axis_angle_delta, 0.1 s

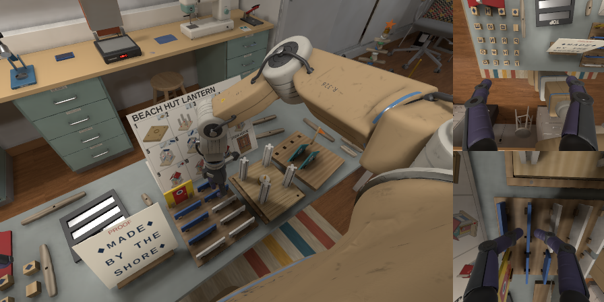R 405 -263 46, 0 0 -100, -100 8 0, 18, tips 0 -17 146, 0 17 146. L 346 222 344, 0 0 -100, 0 -100 0, 126, tips 0 75 146, 0 -74 147. Base. Head -38 48. Camera 79 -48 678, 52 -41 -75, -62 -79 0

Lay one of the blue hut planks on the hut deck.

right position: 0.0 0.0 -1.0; rotation: 0.03 -0.84 -0.55 0.4; gripper: 0.8; thumb: 0.0 0.5 0.0; index: 0.0 -0.5 0.0
left position: 0.0 0.0 0.0
base: 0.0 0.0 0.0
